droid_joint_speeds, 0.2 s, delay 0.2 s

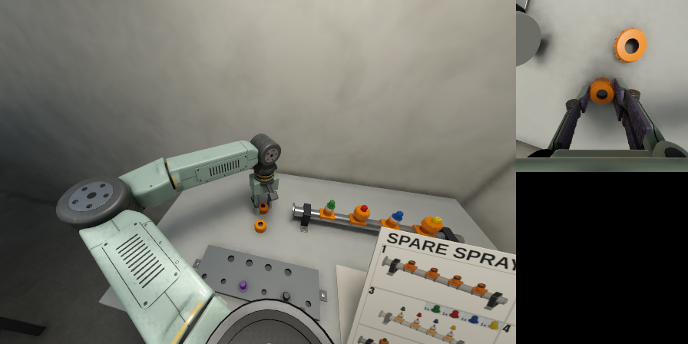R joints -68 100 87 120 79 88 99, 641 54 27, 0 0 -100, -49 87 0, 38. Torso joints 615. Base. Camera 240 13 534, 75 11 -65, 15 -99 0

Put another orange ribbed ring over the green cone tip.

[0.01, 0.15, -0.21, -0.06, -0.24, 0.12, -0.23, 0.76, 0.000, 0.000, 0.000, 0.00]
